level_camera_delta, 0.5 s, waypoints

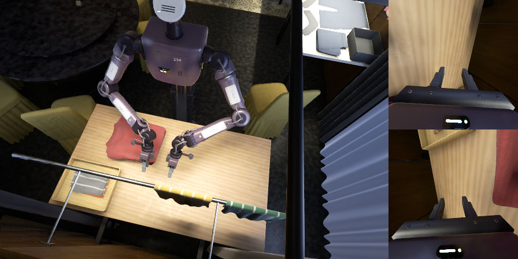R -235 1308 404, -15 77 -62, 16 64 75, 42. L -84 1309 371, -23 76 -61, -15 -64 -75, 42. Base. Camera 2265, 4 89 45, 100 -4 0

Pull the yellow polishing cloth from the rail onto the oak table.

R500500500500500500500 L500500500500500500500 B490616501
